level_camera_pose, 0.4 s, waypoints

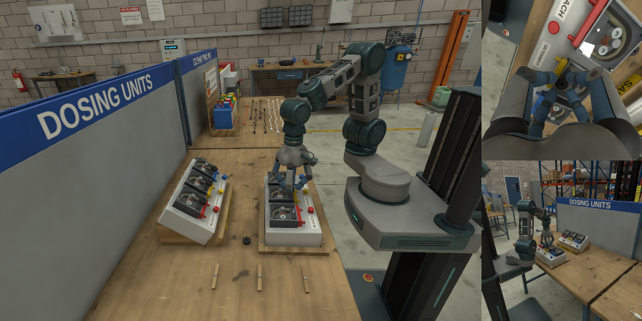R 151 475 708, 0 100 0, -95 0 31, 29, tips 0 -24 157, 24 0 157, 0 24 157, -24 0 158. Base. Camera 612, -2 46 89, 100 5 0
R538619427500600500405500531029t500500500i500500500m500500500r500500500 B500500500

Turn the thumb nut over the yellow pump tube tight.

R538619427500600500420500440029t500501500
